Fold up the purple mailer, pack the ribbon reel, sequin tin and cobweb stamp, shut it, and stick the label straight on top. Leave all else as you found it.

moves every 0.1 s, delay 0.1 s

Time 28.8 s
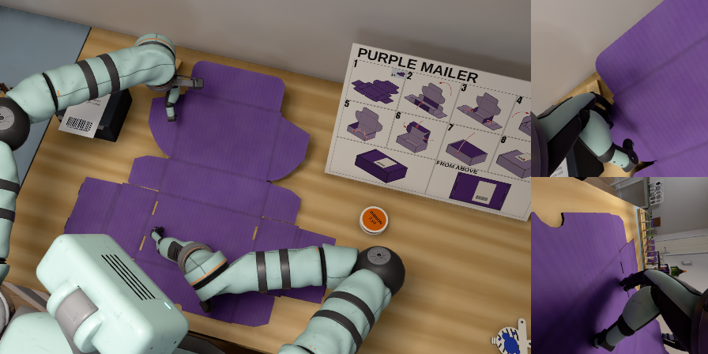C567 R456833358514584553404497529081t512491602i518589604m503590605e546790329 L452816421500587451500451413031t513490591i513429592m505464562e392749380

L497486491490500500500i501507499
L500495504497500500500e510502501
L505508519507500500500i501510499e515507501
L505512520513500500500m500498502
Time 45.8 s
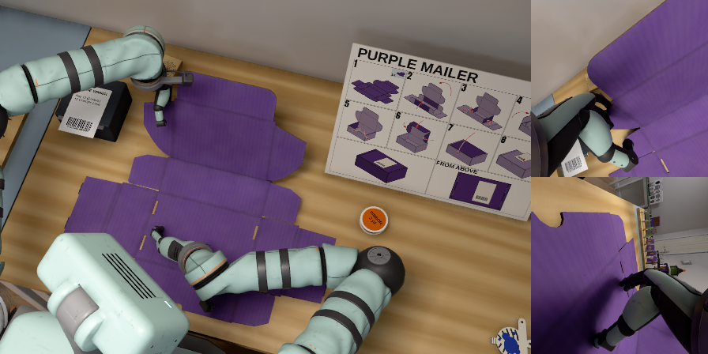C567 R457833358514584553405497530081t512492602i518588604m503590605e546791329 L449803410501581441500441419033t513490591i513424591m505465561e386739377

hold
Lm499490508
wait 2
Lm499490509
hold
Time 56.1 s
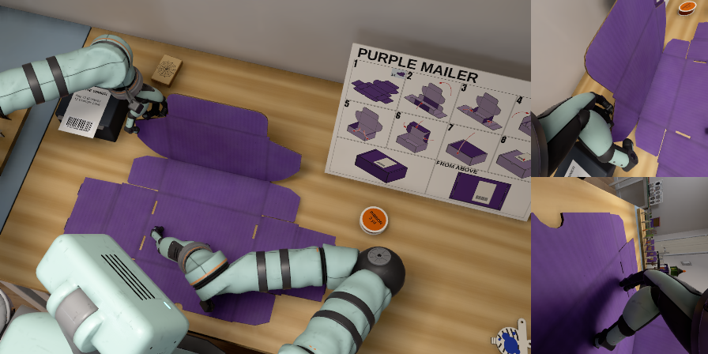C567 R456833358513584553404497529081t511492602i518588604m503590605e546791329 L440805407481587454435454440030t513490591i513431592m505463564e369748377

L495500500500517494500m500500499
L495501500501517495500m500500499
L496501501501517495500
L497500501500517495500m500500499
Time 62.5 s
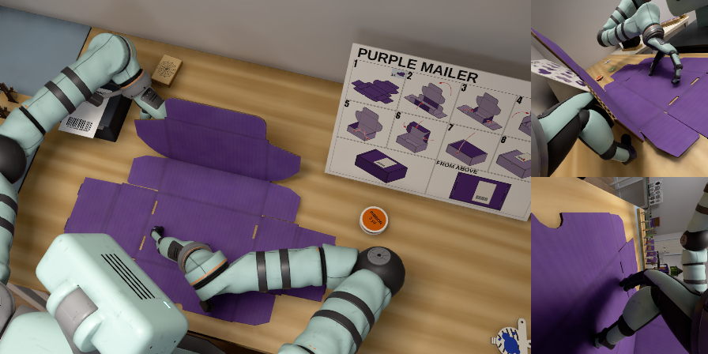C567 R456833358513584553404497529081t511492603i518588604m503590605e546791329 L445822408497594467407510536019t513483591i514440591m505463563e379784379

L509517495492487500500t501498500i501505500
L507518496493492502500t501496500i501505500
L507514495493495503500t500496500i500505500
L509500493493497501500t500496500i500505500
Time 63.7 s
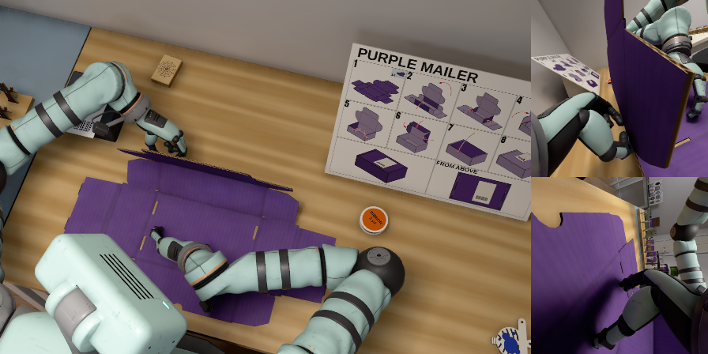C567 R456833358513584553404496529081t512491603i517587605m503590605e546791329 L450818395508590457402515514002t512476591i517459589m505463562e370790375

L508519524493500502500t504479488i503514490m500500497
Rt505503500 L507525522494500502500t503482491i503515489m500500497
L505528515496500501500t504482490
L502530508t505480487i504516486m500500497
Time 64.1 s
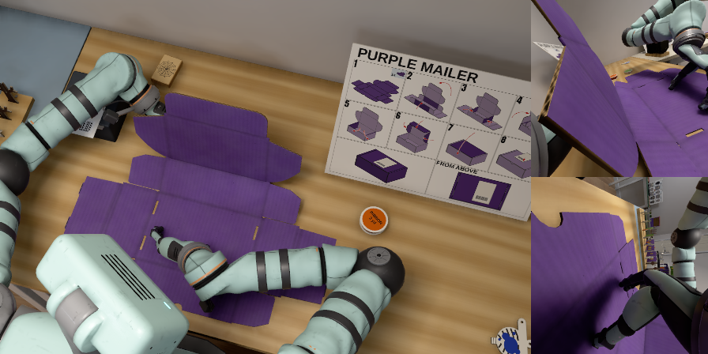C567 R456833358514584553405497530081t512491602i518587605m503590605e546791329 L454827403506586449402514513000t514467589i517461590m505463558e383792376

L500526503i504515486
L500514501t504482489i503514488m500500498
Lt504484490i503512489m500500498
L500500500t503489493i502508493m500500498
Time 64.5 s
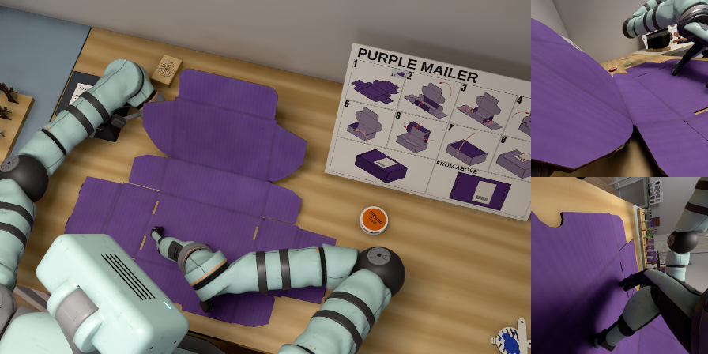C567 R456833358514584553405497530081t512491602i518587605m503590605e546791329 L454836405506585448402514513000t513467589i517461590m505463556e386795375

Lt502493496i501504496m500500498
Lt502496497i501502497m500500498
Lt502500499i501499499m500500498
Lt501502500i500498501m500499499
Li499498501m500499501
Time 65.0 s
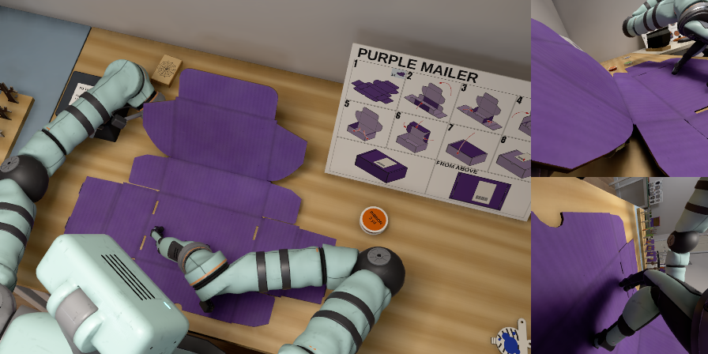C567 R456833358514584553405497530081t512491602i518587605m503590605e546791329 L454836405506585448402514513000t514467589i518459590m505463552e386795375

Lm500500503
Lt501496498i501503498m500501504
Lt502488493i502511492
Lt504481487i504516486m500500501
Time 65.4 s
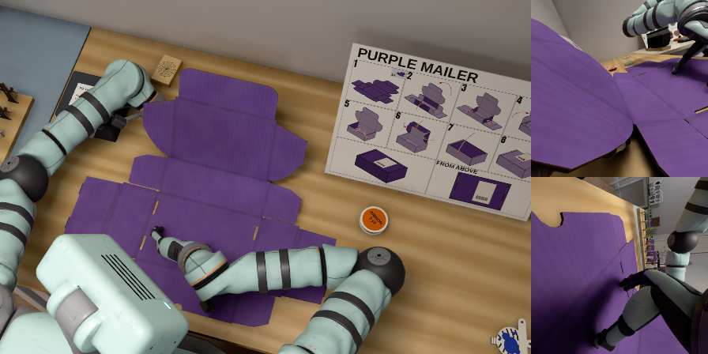C567 R456833358514584553405497530081t512491602i518587605m503590605e546791329 L454836405506585448402514513000t514468589i517458590m505463555e386795375

Lt503483489i503515488m500500498
Lt503487492i503512491
Lt502492496i502507495m500500498
Lt502497498i502503498m500500498
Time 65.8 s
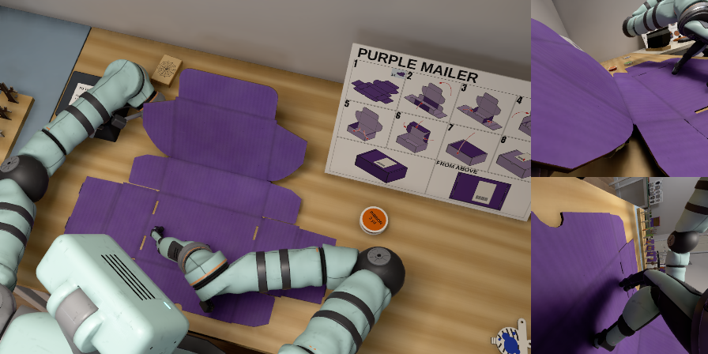C567 R456833358514584553405497530081t512491602i518587605m503590605e546791329 L454836405506585448402514513000t514466588i516459590m505463554e386795375

Lt501502500i501498500m500500498
Lt500503501i500498501m500499499
Lm500499501
Lt500499499i499501499m500500503
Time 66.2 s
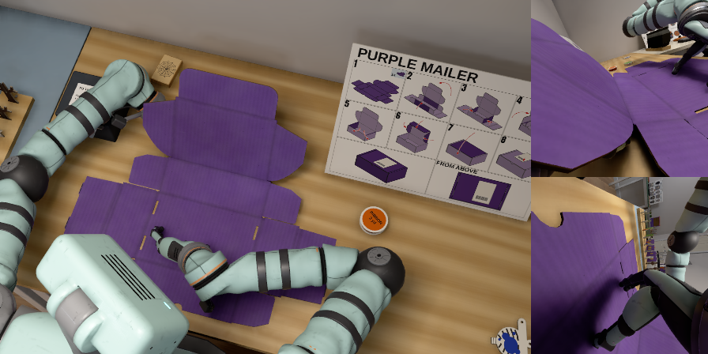C567 R456833358514584553405497530081t512491602i518587605m503590605e546791329 L454836405506585448402514513000t514468589i517457591m505463553e386795375

Lt502490494i502509493m500500504
Lt504482488i504516487m500500502
Lt503482488i504516487m500500499
Lt503486492i504512492m500500498
Lt502491495i503508495m500500498
Lt501495497i501504497m500500498
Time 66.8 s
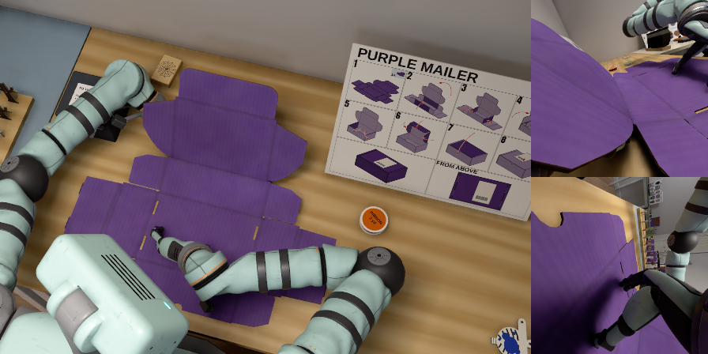C567 R456833358514584553405497530081t512491602i518587605m503590605e546791329 L454836405506585448402514513000t514467589i516459590m505463554e386795375

Lt501500500i501500500m500500498
Lt501502500i501498501m500499498
Lt500502500m500500501
Lt500501500m500500503
Ri505486503 Lt501493497i501507496m500501504
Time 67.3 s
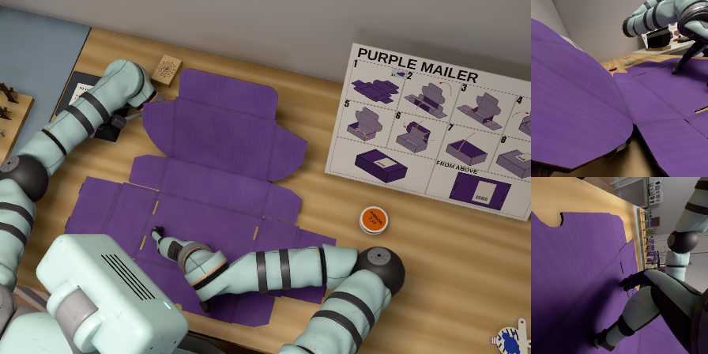C567 R456833358514584553405497530081t512491602i518587605m503590605e546791329 L454836405506585448402514513000t514469589i517457591m506462553e386795375

Lt503484491i503514489
Lt503481487i504517486m499500500
Lt503484490i504513490m500500498
Lt502489493i503510493
Lt501493496i502506496m500500498
Lt500498499i501502499m500500498
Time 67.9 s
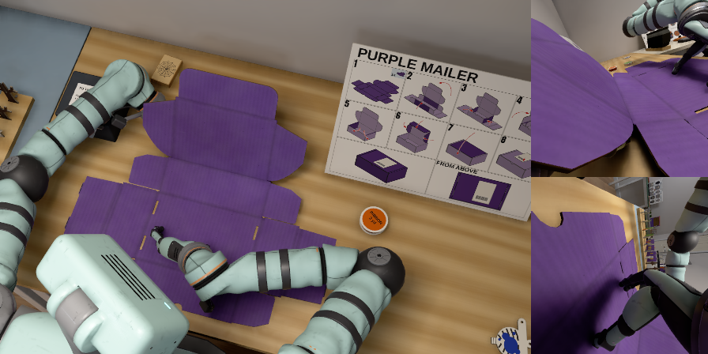C567 R457833358514584553405497530081t512491602i518587605m503590605e546791329 L454836405506585448402514513000t515467589i516459590m505463554e386795375

Lt500502500i501498501m500500498
Lm500499500
Lm500500502
Lt500497498i500503498m500500504
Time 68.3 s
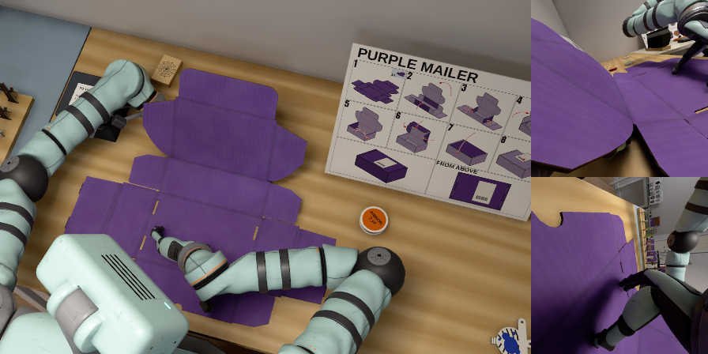C567 R457833358514584553405497530081t512491602i518587605m503590605e546791329 L454836405506585448402514513000t514468589i517457591m505463552e386795375

Ri504486503 Lt502488493i502511492
Lt503481487i503517485m500500501
L499499497t503483488i504515487m500499498
L497500489498500501500t502488492i503511491m500500498
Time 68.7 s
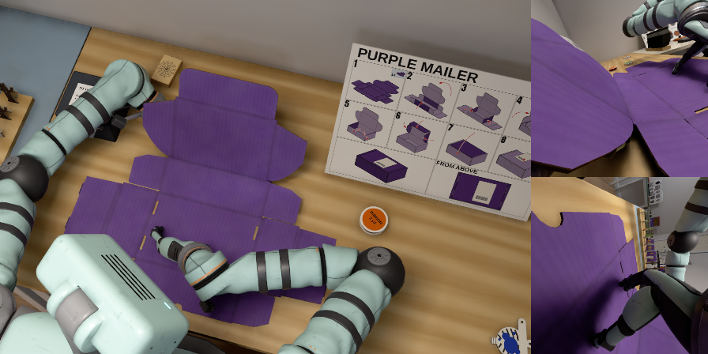C567 R457833358514584553405497530081t512491602i518587605m503590605e546791329 L454836404506585448402514513000t514466588i516459589m505463555e386795375

L495496484497500501500t502492496i503507495m500500498
L495489483497500500500t501497498i502503498m500500498
L495482483500500500500t501502501i501499501m500500498
L495478482505500499500t500503501i500498501m500499499
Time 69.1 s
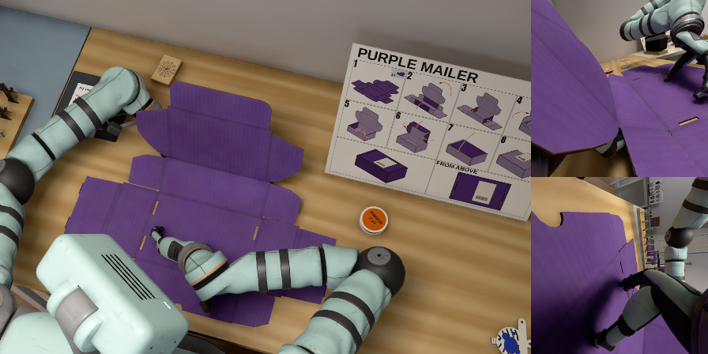C567 R457833358514584553405497530081t512491602i518587605m503590605e546791329 L452832397505584446402513512000t515467588i519458590m505463552e377796374

L494479480510500497500t501495497i500504497m500500502
L495482479514500496500t502486491i502513490
L495486478515501495500t504481487i503517486
L493490477515501495500i501515488m500500499
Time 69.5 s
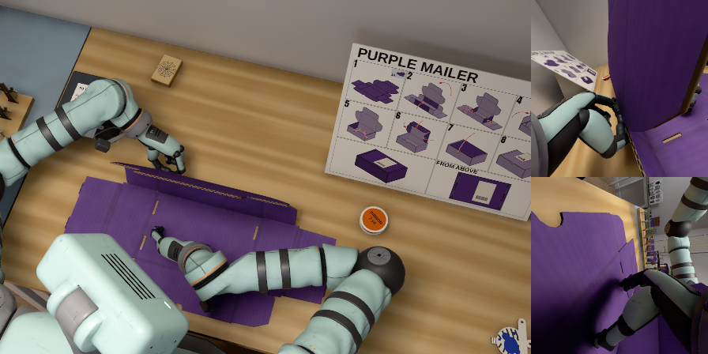C567 R456833358514584553405497530081t512491602i518587605m503590605e546791329 L450825390508592462402515514000t514466588i518459589m505463554e366795372

L493496475515500496500t505482488i504516487m500500499e474501488
L494501474514500496500i504516486e476503487
L494505476513501496500t505485490i504514489m500499498
L495509478512501496500t504489493i503510492
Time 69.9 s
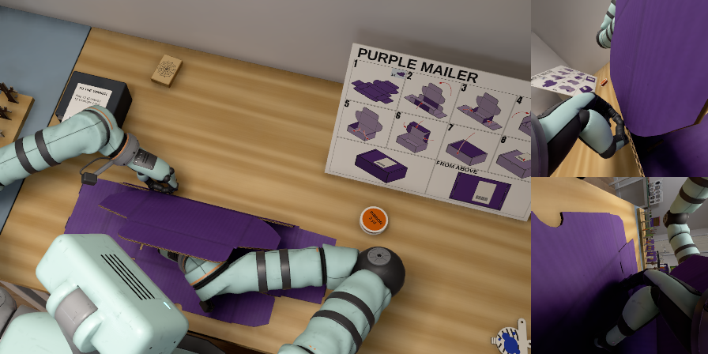C567 R456833358514584553405497530081t512491602i518587605m503590605e546791329 L447824380514598484403517518000t513466589i516459590m505463553e354796366

L496510482511500497500t503494496i502506495m500499498
L497511486508500498500t502498499i501501498m500499498
L498509490504501499500t502502500i501498500m500500499
Lm500501502
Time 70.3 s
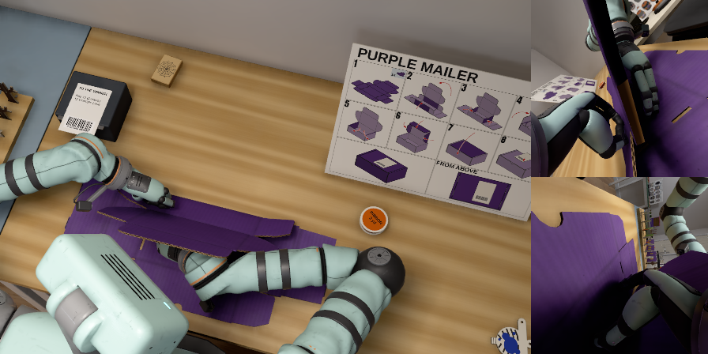C567 R456833358513584553405497530081t512491602i518587605m503590605e546791329 L446827374519598499404519521000t513466588i517458589m505461550e348799361

L499505494m500502504
Lt501502502i500499502m500501505
Lt501499501i500502501m500501504
Lt502490496i501510495
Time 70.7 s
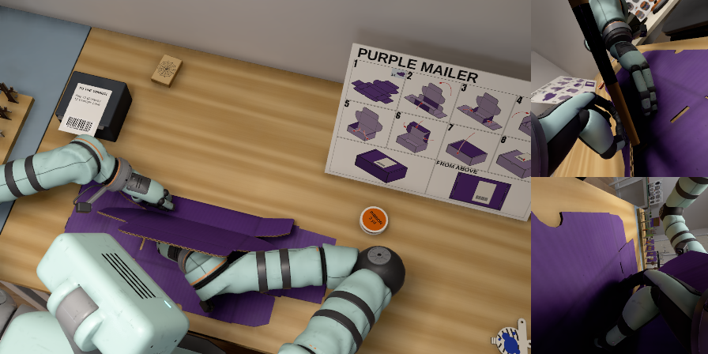C567 R456833358513584553404497529081t512491602i518587605m503590605e546791329 L446828374519598499404519522000t514467587i517458589m505463555e347800360

Lt504483491i503516489
Lt504482489i504517487m500499498
Lm500500498
Lt504482489m500500498
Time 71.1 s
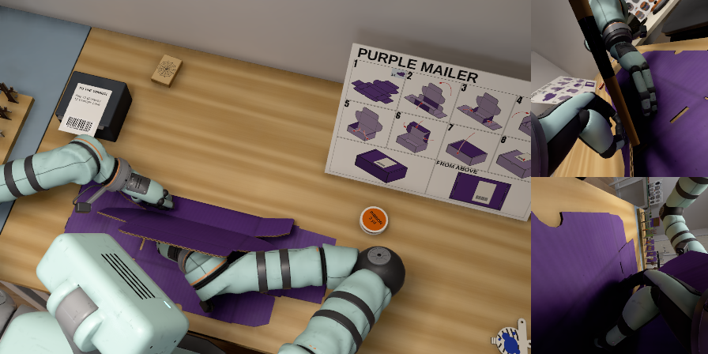C567 R456833358513584553404497529081t512491602i518587605m503590605e546791329 L446827374519598499404519522000t513466588i516458589m505463555e347800360

Lt505482489m500500498
Li505518487
Lt505481488m500499499
Lt504484490i504517488m500499498
Lt503488493i503513491
Lt503492496i503509495m500499498
Lt502497499i501505498m500499498
Lt501502501i500500501
Lm500501502
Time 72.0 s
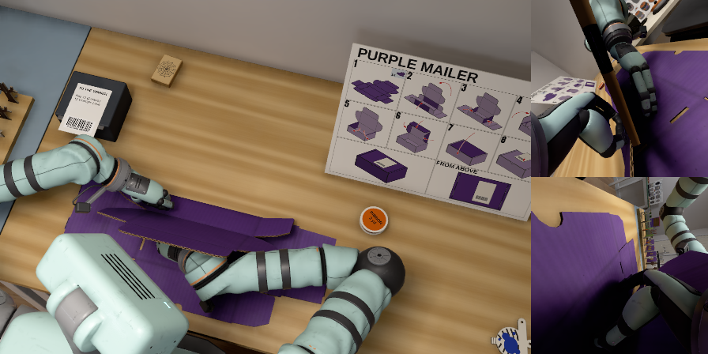C567 R456833358513584553404497529081t512491602i518587605m503590605e546791329 L446827374519598499404519522000t513466588i516458590m506461550e347799360

Li500500501m500502504
Lm500502505
Lm500501504
Lm500500503
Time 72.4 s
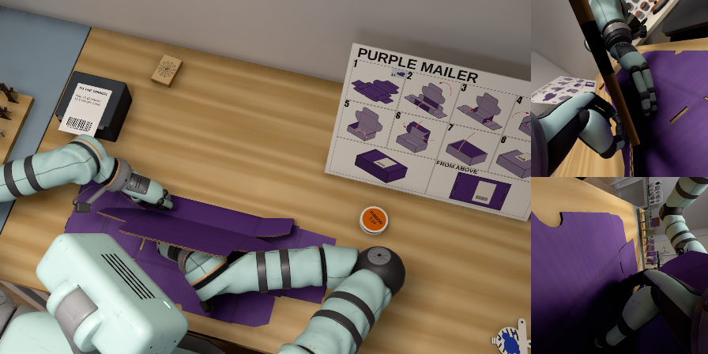C567 R456833358513584553404497529081t512491602i518587605m503590605e546791329 L446827374519598499404519522000t513466588i517458590m506463554e347800360

hold
Lt501502501
Lm500500501
Li500499501
hold
Lt501496500i501504499
Lt503488495i503511494
Lt504482489i504517487m500500499
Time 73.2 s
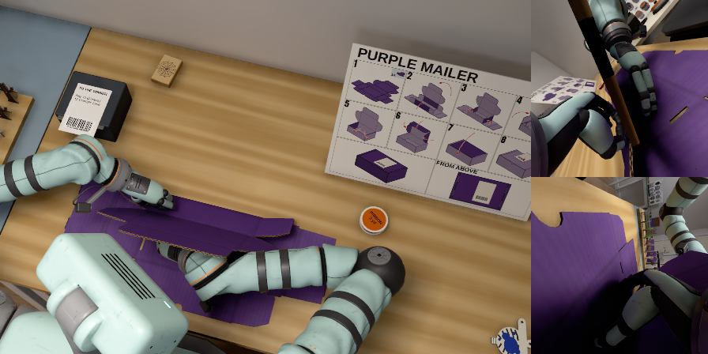C567 R456833358513584553404497529081t512491602i518587605m503590605e546791329 L446828374519598499404519522000t514466587i517458589m506463557e347800360

Lt504482489m500500498
Li504517487
Lm500500498
Ri503487503 Lt505482488i505518486m500500498
Lt505481488
Lm500499498
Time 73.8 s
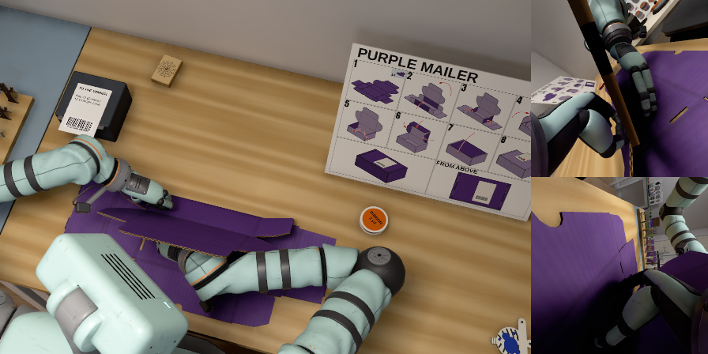C567 R456833358513584553404497529081t512491602i518587605m503590605e546791329 L446827374519598499404519522000t513465588i516458590m506463553e347799360

Lt504486492i504515490m500500498
Lt503490494i503511493m500500498
Lt502494497i502507496m500500498
Lt502499500i501503499m500499498
Lt501502501i500500501m500499499
Lm500500502
Li500500501m500501504
Lm500501505
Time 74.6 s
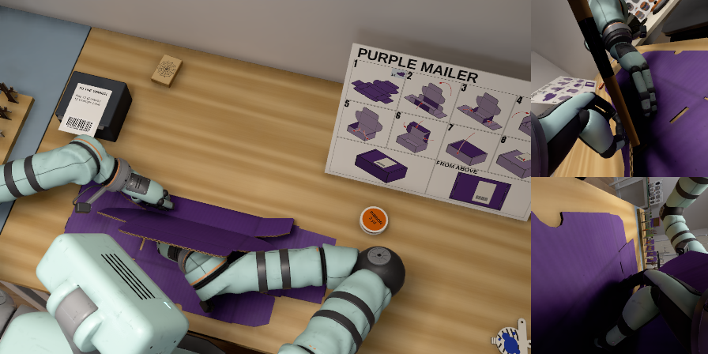C567 R456833358513584553404497529081t512491602i518587605m503590605e546791329 L446827374519598499404519522000t513466588i516458589m506462552e347800360

hold
Lm500500503
hold
hold
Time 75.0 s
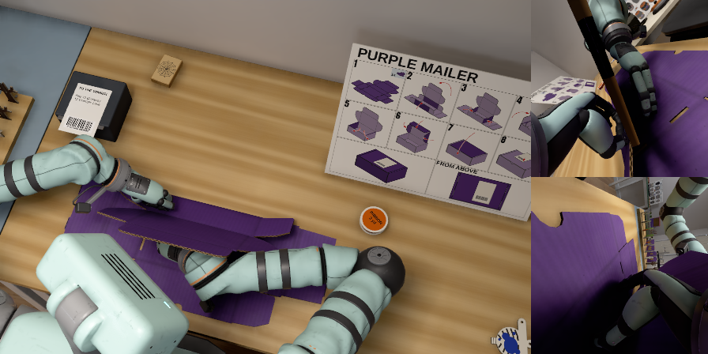C567 R456833358513584553404497529081t512491602i518587605m503590605e546791329 L446827374519598499404519522000t514467587i517458589m506463557e347800360

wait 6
Lt501502501
hold
hold
Lt501496500i501504499
Lt503488495i503511494
Lt504481489i504517487m500500499
Lm500500498
hold
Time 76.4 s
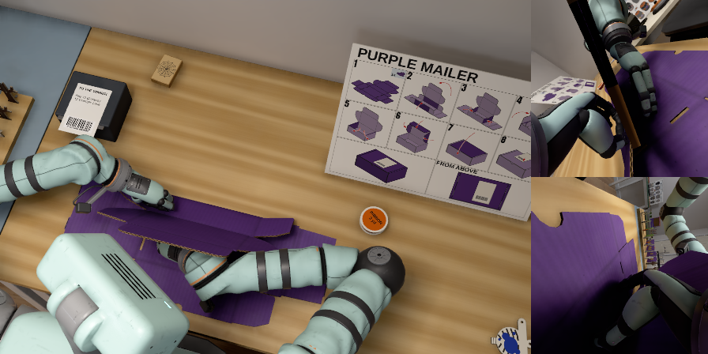C567 R456833358513584553404497529081t512491602i518587605m503590605e546791329 L446827374519598499404519522000t513466588i516458589m506463557e347800360

Li505518486m500500498
Lt505482488m500500498
Lt505481488i504518486
Lt505482488m500499498
Lt504486492i504514490m500500498
Lt503490494i503511493m500500498
Lt502495497i502507496m500500498
L501503502496500502500t502499500i501502499m500499498
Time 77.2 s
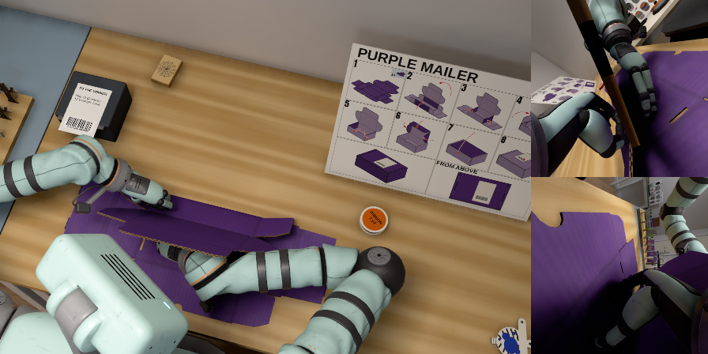C567 R456833358513584553404497529081t512491602i518587605m503590605e546791329 L446827374519598499404519522000t513466588i516458590m506463552e347800360

L503496510490500503500t501502501i500500501m500499500
L505492519486499504500m500500503
L507491525485499504500m500501504
L507494527485500504500m500501504
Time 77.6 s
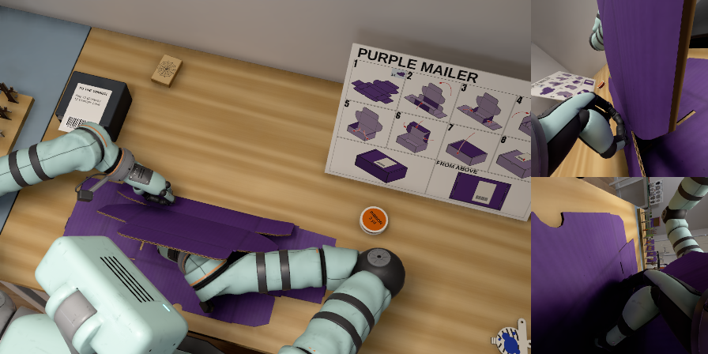C567 R456833358514583553404497529081t512492602i517587605m503590605e546791329 L447825378514598483403518519000t514468589i516458591m506462552e354796366

L507499526485500504500t502492496i502507495m500501504
L498501526490500503500t503484490i504514488m500500502
L483502525t504482488i505515486m500500498
Ri504486503 L471502523502499499500t502488492i503511491
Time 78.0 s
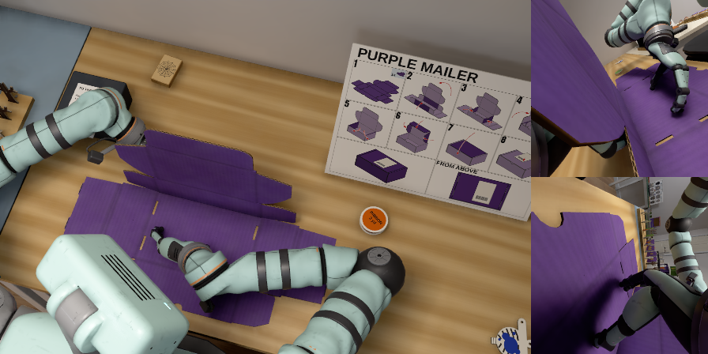C567 R456833358514584553404497529081t512492602i517587605m503590605e546791329 L448824388510594466403516516000t514466588i516459590m506463556e361794370

L464502520505499499500t502492495i503507494
L460502516507500499500t501497498i502503498m500500498
L456501511509500498500t501502500i501499500m500500498
R507507503496501499500 L456499504510499498500t500503501i500498501m500499499
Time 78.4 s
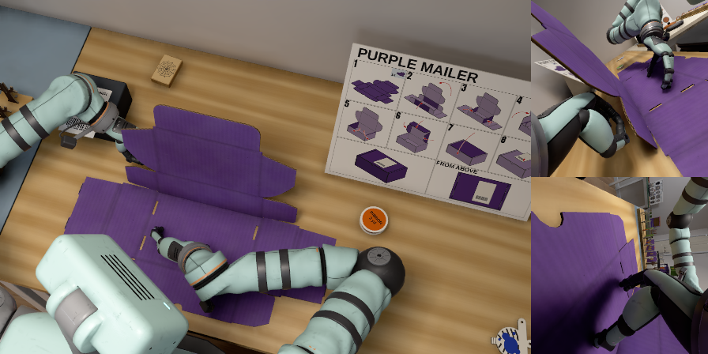C567 R456833358514584553404497529081t512492602i518587605m503590605e546791329 L430825398512596474403517517000t514466588i518458590m506463553e349792365

R516503505492500500500 L460498495510496498500m500500502
R524500506489500501500 L466498487511493498500t501497499i500502499m500500504
R527497505488500502500 L471497480511491498500t502488493i502511492
R526494503488500502500 L480497481509492499500t504481487i504517485m500500501
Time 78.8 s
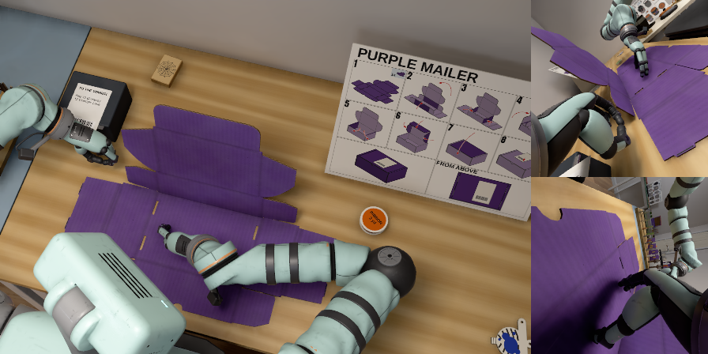C567 R463833359511590543404498529080t516494603i520585606m503590605e554782325 L413825396517598492402518512000t515467589i517458590m506463555e330788350

R524492502488500502500t498498501 L492498489t503484489i503515488m500500498
R523491503488500503500t497497501i499501500 Lt502488493i503511492
R522490504488500503500t497497501i497512498 Lt502492496i503507495m500500498
R517492503491501502500t498497500i497514497 Lt501497498i502503498m500500498
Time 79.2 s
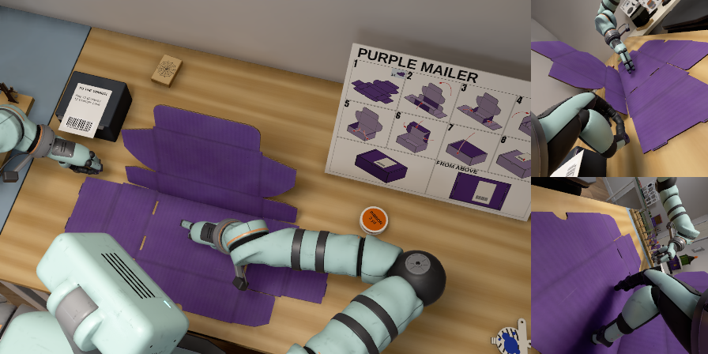C567 R473830360507596526404499529079t514491604i521576608m503590605e561769320 L409825392518598499402518508000t514466588i516459590m506463554e327787346

L500499499500500500500t501502500i501499500m500500498
R501498498i499505498 Lt500503501i500498501m500499499
Li499498501m499500502
Lt500498499i500502498m499500504
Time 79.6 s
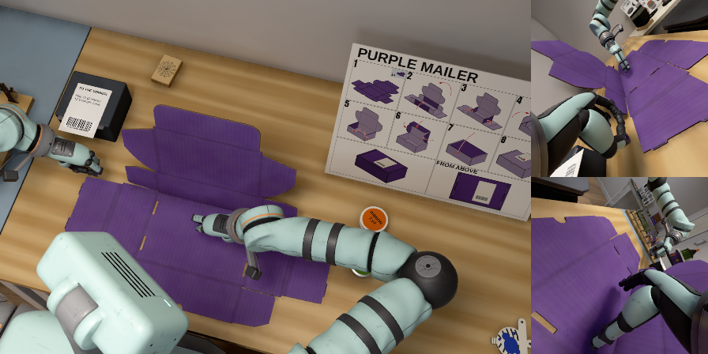C567 R476828361506598520405499530081t513489603i518588605m503590605e562767319 L409825392518598499402518508000t514468589i518457590m506463552e327787346

Lt502488493i502511492
Lt504481487i504517486m500500501
L501498497t503483489i503515488m500500498
Lt503487492i503511492
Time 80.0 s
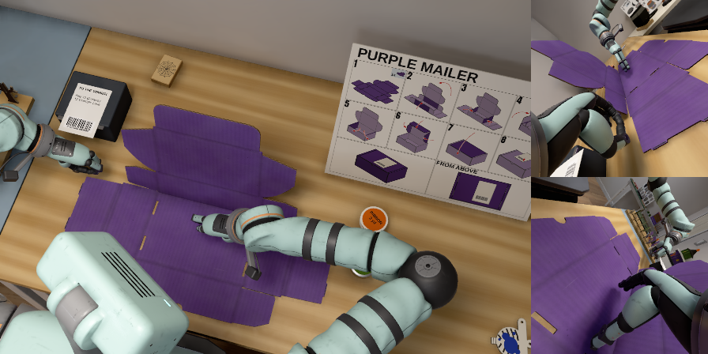C567 R476828361506598520405499530081t513489603i518586605m503590605e561767319 L409825392518598498402518508000t514467588i517459589m505463555e327787346

Lt502492495i502507495m500500498
Lt501496498i501503498m500500498
Lt501501500i501499501m500500498
L500498499t500502500i500498501m500499499
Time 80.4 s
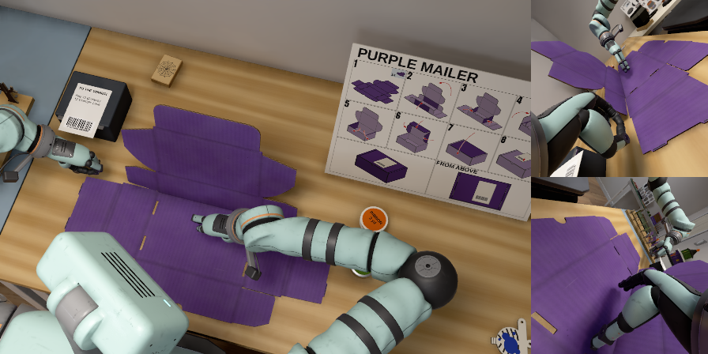C567 R476828361506598520405499530081t513489603i518586605m503590605e561767319 L409824392518598498402518508000t514467589i517459590m505463552e327787346

R500493499e500496497 L500492499i500498501m500500502e502497500
R500483499501500500500e499489494 L500483498501500500500m500500504e503490498
R500476498e498482492 L500476498t501492496i501507495m500501504e504484497
R500474497e497480492 L500474497t503484491i503515489e505482498
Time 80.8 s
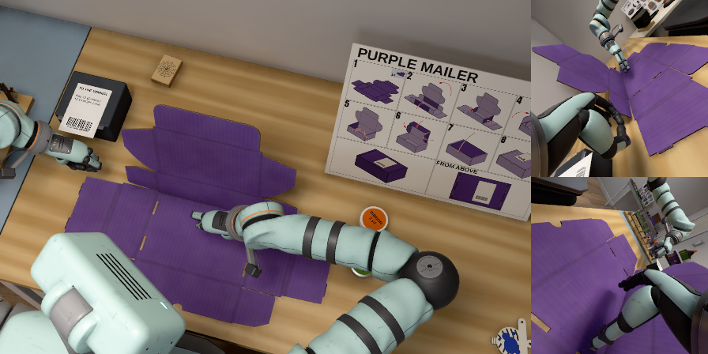C567 R476822361506598521405499530081t513489603i518586605m503590605e561762317 L409818392518598499402518508000t514468588i517458590m505463555e327782345

R500474498e497479492 L500473499t504481488i504517486m500500499e505481499
R501478500e497482493 L501478500t503484491i504514490m500500498e505483499
R501485501e496487494 L501485500t502490494i503509493m500500498e506486499
R500493500499500501500e496494495 L501493500499500500500t502495496i502505496m500500498e506492498
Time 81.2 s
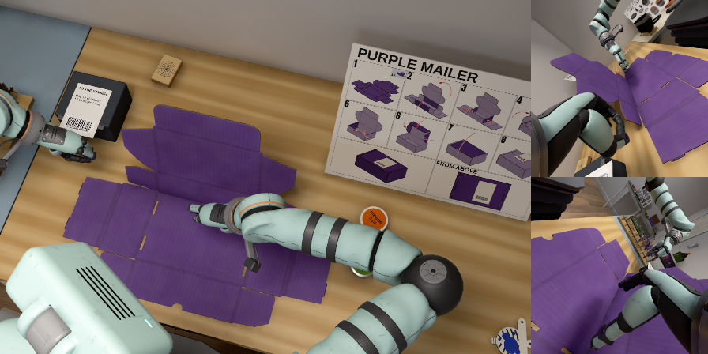C567 R476813361506598521405499530081t513489603i518586605m503590605e560755314 L409809392518598499402518508000t514466588i516459590m505463554e328775344

Re498500498 Lt501500499i501501499m500500498
L500500499t500503501i500498501
Lm500499500
Lm500500502
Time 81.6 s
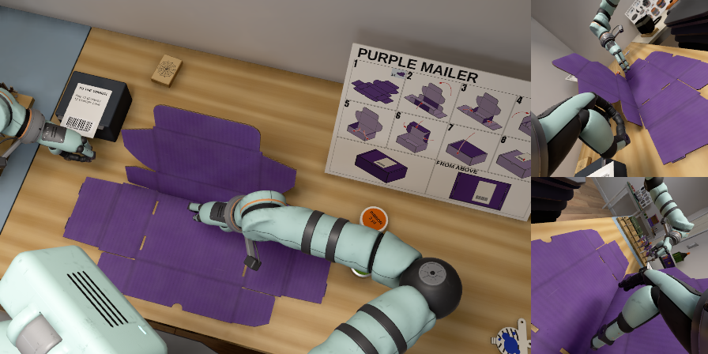C567 R476812361505598520405499530081t513489603i518586605m503590605e559753313 L409808392518598498402518508000t514468589i517458590m505463552e330773344

Lt501495498i501504497m500500504
Lt502487492i503512491 B495500501
Lt504480486i504517485m500500501 B482499502
Lt503483489i503515488m500500498 B467498503
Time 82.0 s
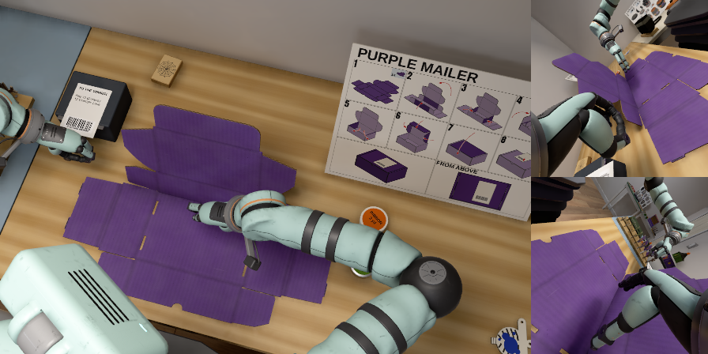C567 R476813360505598520405499530081t513489603i518586605m503590605e559753312 L409809391518598498402518507000t514467588i517459589m505463556e329773343

Lt503488492i503511492 B458497504
Lt502492495i502507495m500500498 B458497504
Lt501497498i501503498m500500498 B466498504
Lt501502500i501498501m500500498 B480499502
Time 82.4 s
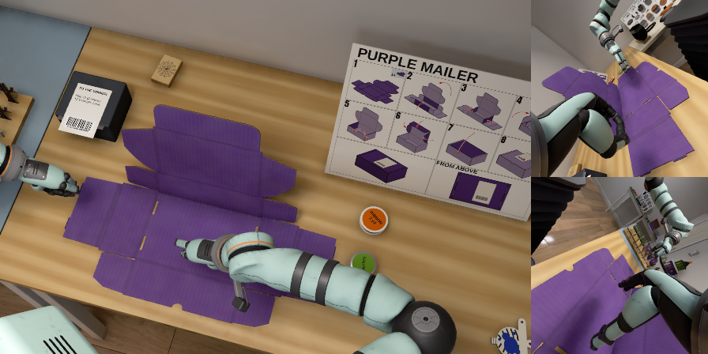C567 R470811341505598521404499529081t513489603i518586605m503590605e555753297 L403807371518598499402518506000t514467589i516459590m505463554e325773325

Lm500499499
R502503507 L502503507i500498501m500500502
Lt501496498i501504498m500500504
Lt502487493i502512492
